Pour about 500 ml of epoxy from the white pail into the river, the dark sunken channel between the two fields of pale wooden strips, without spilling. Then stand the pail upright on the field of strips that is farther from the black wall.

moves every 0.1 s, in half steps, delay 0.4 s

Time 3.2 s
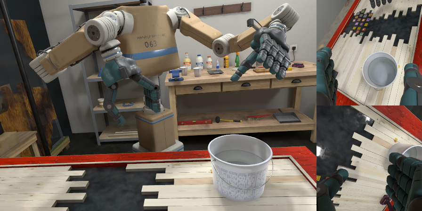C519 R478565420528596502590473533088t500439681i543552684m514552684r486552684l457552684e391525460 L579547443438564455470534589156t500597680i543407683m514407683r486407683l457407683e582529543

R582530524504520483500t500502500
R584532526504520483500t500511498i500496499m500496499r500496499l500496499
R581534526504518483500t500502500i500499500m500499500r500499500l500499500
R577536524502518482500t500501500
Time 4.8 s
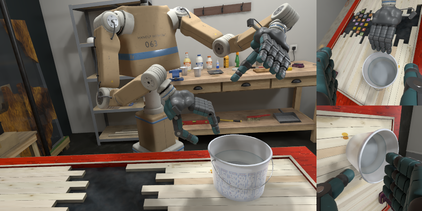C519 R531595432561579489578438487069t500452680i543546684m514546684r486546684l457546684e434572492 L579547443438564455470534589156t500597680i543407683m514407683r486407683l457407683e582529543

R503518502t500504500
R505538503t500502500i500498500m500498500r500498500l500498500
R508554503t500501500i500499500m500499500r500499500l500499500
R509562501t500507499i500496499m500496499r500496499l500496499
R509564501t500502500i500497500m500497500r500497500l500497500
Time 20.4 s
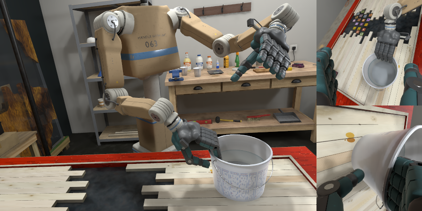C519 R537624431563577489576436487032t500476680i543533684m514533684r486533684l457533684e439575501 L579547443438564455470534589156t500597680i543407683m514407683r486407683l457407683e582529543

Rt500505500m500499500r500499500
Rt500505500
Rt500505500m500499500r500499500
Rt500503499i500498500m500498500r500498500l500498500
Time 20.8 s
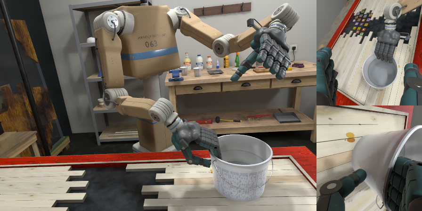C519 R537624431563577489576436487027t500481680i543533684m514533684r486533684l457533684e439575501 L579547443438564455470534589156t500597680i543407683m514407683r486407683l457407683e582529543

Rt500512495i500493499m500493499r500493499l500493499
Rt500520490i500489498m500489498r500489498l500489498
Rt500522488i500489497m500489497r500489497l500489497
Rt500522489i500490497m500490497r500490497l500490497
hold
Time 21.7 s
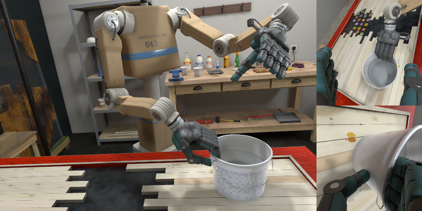C519 R537624431561578489577438487014t500488678i543528682m514528682r486528682l457528682e440575500 L579547443438564455470534589156t500597680i543407683m514407683r486407683l457407683e582529543

R498484503496500481500
R498478503497500479500
R500472504495500478500
R502462504495500478500
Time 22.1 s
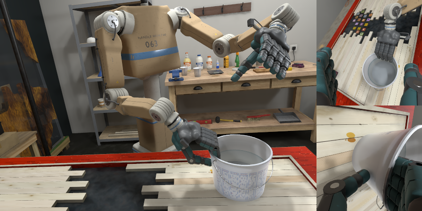C519 R537625431563577489576437487014t500488678i543528682m514528682r486528682l457528682e440575501 L579547443438564455470534589156t500597680i543407683m514407683r486407683l457407683e582529543

R505454503
R511444502
R512440503
R506432506
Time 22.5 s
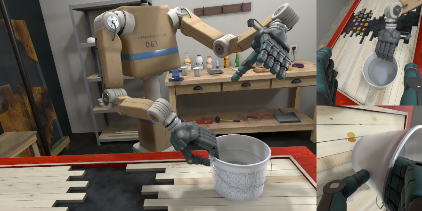C519 R535624431564576488575435487015t500487679i543528682m514528682r486528682l457528682e438575502 L579547442438564455470534589156t500597680i543407683m514407683r486407683l457407683e581530543

R500442507
R501458506
R506470506
hold
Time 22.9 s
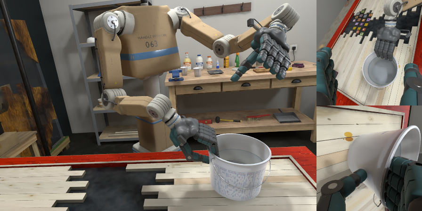C519 R536619431564576488575435487021t500481681i543527683m514527683r486527683l457528683e437575501 L579547442438564455470534589156t500597680i543407683m514407683r486407683l457407683e581530543

hold
R504470505494498477500
R504468505495498475500
R504464505494498472500
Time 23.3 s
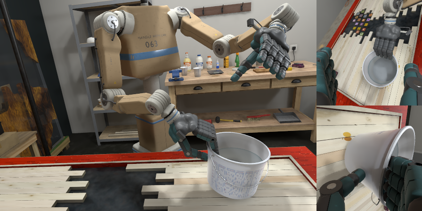C519 R535616431564576489575435486025t500477682i543528683m514528683r486528683l457528683e436575500 L579547442438564455470534589156t500597680i543407683m514407683r486407683l457407683e582530543

R504462505
R503460507495500475500
R498482506498500482500t500526488i500493498l500493498
R501492503499500487500i500497500m500497500r500497500l500497500
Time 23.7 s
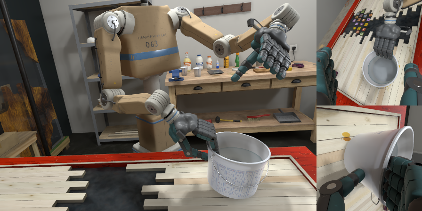C519 R535615431565575489574434487027t500476682i543528683m514528683r486528683l457528683e436575501 L579547442438564455470534589156t500597680i543407683m514407683r486407683l457407683e582530543

R507508500498500492500t500512495
Rt500511495
Rt500510495
Rt500511494i500499500m500499500r500499500l500499500
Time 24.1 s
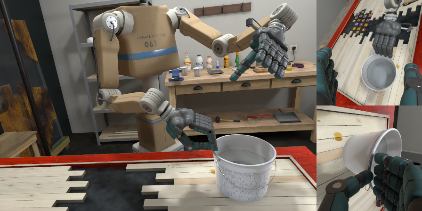C519 R535609432573567487566426489000t500496676i543521680m514521680r486521680l457521680e432575501 L578546443438564455470534589156t500597680i543407683m514407683r486407683l457407683e582529543

R500496504t500512494
Rt500512494 L498496506
hold
Rt500511494
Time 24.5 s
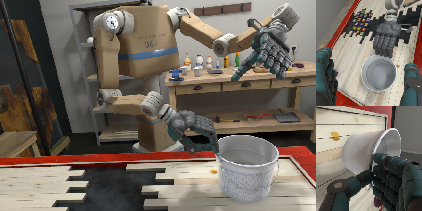C519 R537610431575565487564424490000t500497676i543520681m514520681r486520681l457520681e432575502 L579547443438564455470534589156t500597680i543407683m514407683r486407683l457407683e582529543

hold
hold
hold
hold
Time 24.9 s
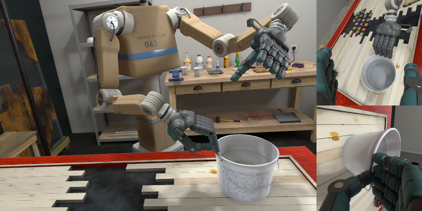C519 R537610431575565487564424489000t500499675i543519681m514519681r486519681l457519681e432575501 L579547443438564455470534589156t500597680i543407683m514407683r486407683l457407683e582529543

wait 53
R501496503
hold
hold
hold
Rt500510494
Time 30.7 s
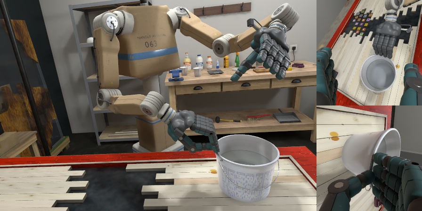C519 R537610431575565487564424489000t500499675i543519681m514519681r486519681l457519681e432575502 L579547443438564455470534589156t500597680i543407683m514407683r486407683l457407683e582529543

Rt500503497i500503500m500503500r500503500l500503500
Rt500482503i500511502m500511502r500511502l500511502
Rt500470505i500518503m500518503r500518503l500518503
R497500505t500465504i500517502m500517502r500517502l500517502
Rt500467502
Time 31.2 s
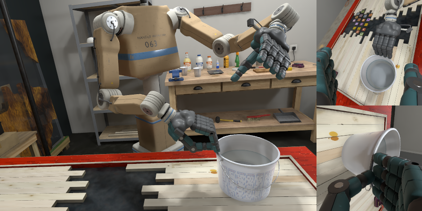C519 R537610431575565487564424489000t500499675i543519681m514519681r486519681l457519681e432575501 L579547443438564455470534589156t500597680i543407683m514407683r486407683l457407683e582529543

Rt500478501
Rt500489500 L498496503
Ri500501500m500501500r500501500l500501500
hold
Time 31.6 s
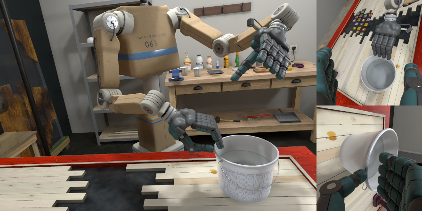C519 R538608431576564486563423490032t500477679i543535683m514535683r486535683l457535683e432575501 L579547443438564455470534589156t500597680i543407683m514407683r486407683l457407683e582529543

R500498504
R504502505501500506500
R508506503501500513500t500501500i500499500m500499500r500499500l500499500
R512512500502500518500t500503500
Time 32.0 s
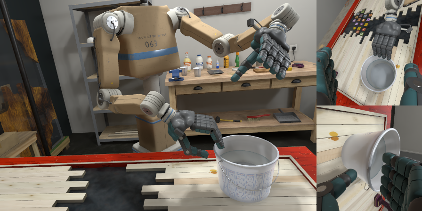C519 R537610431575565487564424489056t500458680i543539683m514539683r486539683l457539683e432575501 L579547443438564455470534589156t500597680i543407683m514407683r486407683l457407683e582529543

R512522500504500519500t500501500
R511532502504500519500t500505500i500495500m500495500r500495500l500495500
R506536502502500518500t500505500
R504532500502500516500t500505500i500495500m500495500r500495500l500495500
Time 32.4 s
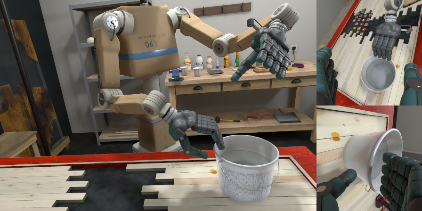C519 R538611431572568487567426489057t500457680i543540683m514540683r486540683l457540683e434575501 L579547443438564455470534589156t500597680i543407683m514407683r486407683l457407683e582529543

R503528502501500513500t500506500i500494500m500494500r500494500l500494500
R503522502501500510500t500505500i500501500
R502516504t500505500i500502500m500495500r500495500l500495500
R500508504501500503500t500505500m500495500r500495500l500495500
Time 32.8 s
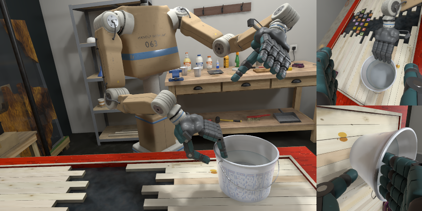C519 R540618430562578489576437487050t500460680i543536683m514536683r486536683l457536683e442574499 L579547443438564455470534589156t500597680i543407683m514407683r486407683l457407683e582529543

Rt500505500m500495500r500495500l500495500
Rt500505500m500495500r500495500l500495500
Rt500503499i500499499m500499499r500499499l500499499
Rt500508497i500496499m500496499r500496499l500496499
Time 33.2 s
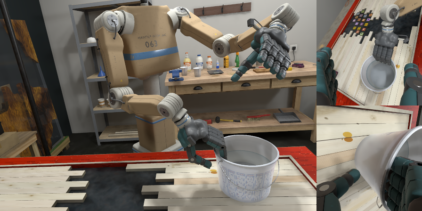C519 R541624430557582490581443486041t500465680i543532683m514532683r486532683l457532683e447573498 L579547443438564455470534589156t500597680i543407683m514407683r486407683l457407683e582529543

Rt500516494i500493498m500493498r500493498l500493498
Rt500521491i500490497m500490497r500490497l500490497
Rt500516494
Rt500513495i500490498m500490498r500490498l500490498
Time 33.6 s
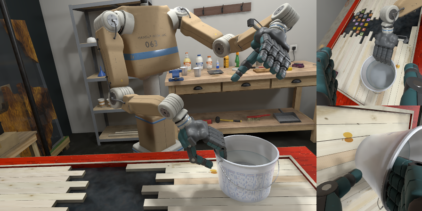C519 R541624430556582490581443485034t500470680i543530684m514530684r486530684l457530684e447573497 L579547443438564455470534589156t500597680i543407683m514407683r486407683l457407683e582529543

Rt500508498
Ri500491499m500491499r500491499l500491499
Rt500508498i500491498m500491498r500491498l500491498
Ri500491498m500491498r500491498l500490498
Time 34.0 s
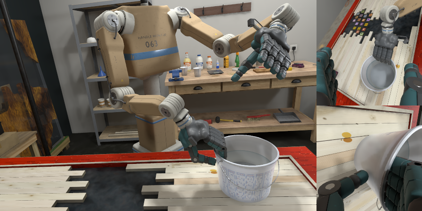C519 R542624430556582490581443485012t500487674i543524682m514524682r486524682l457524682e447573497 L579547443438564455470534589156t500597680i543407683m514407683r486407683l457407683e582529543

R491502506t500510497i500491498m500491498r500491498
hold
Rt500510496i500491497m500491497r500491497
hold
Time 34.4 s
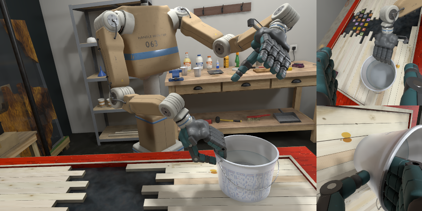C519 R542623430556582490581443485009t500488674i543522683m514522683r486522683l457522683e448573497 L579547443438564455470534589156t500597680i543407683m514407683r486407683l457407683e582529543

R494502506
R500500504498498496500
R501498506
R501496506498496496500
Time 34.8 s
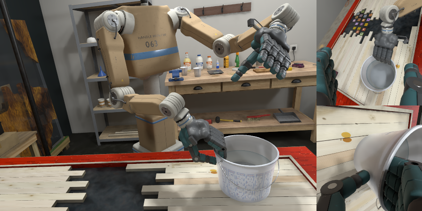C519 R542623430556582490581443485008t500488675i543522683m514522683r486522683l457522683e448573497 L579547443438564455470534589156t500597680i543407683m514407683r486407683l457407683e582529543

R504492505
R507486504
R511478505499498502500 L498496506
R518468505500498504500
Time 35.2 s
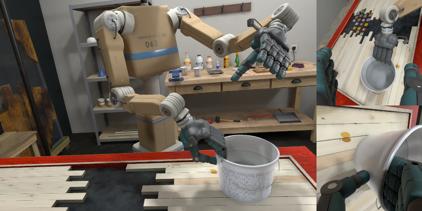C519 R542623430556582490581443485008t500488675i543522683m514522683r486522683l457522683e448573497 L579547443438564455470534589156t500597680i543407683m514407683r486407683l457407683e582529543

R525460502500496504500
R531454501498496506500t500514494i500495498l500495498
R533452500499498509500
R533454500501498510500
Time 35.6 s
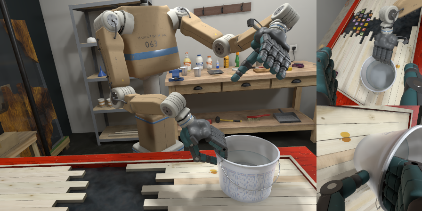C519 R543623429554583490582445485008t500487675i543520683m514520683r486520683l457520683e449573497 L579547443438564455470534589156t500597680i543407683m514407683r486407683l457407683e582529543

R532456499502498508500
R527450499500498507500
R524456499500498504500
R523460498499498502500
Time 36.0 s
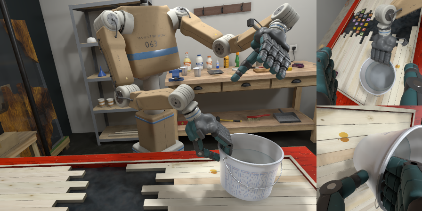C519 R547619429547588491586452484009t500485676i543519683m514519683r486519683l457519683e457570494 L579547443438564455470534589156t500597680i543407683m514407683r486407683l457407683e582529543

R517468499t500513494i500493497l500493497
R514468500498498496500
R512468500
R509464501497500491500
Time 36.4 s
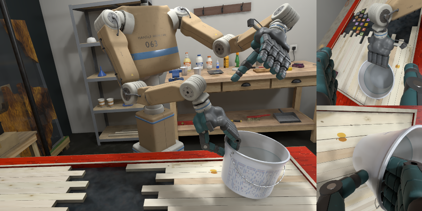C519 R551613429539592493590460484009t500485676i543519683m514519683r486519683l457519683e465566490 L579547443438564455470534589156t500597680i543407683m514407683r486407683l457407683e582530543

R505464503498500489500
R501464503498500489500
R501462503
R498464503
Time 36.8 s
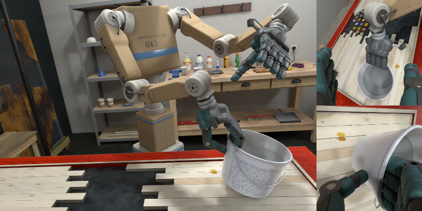C519 R553611428536593494592463484009t500484676i543519683m514519683r486519683l457519683e468564488 L579547443438564455470534589156t500597680i543407683m514407683r486407683l457407683e582530543

R498468503
hold
hold
hold
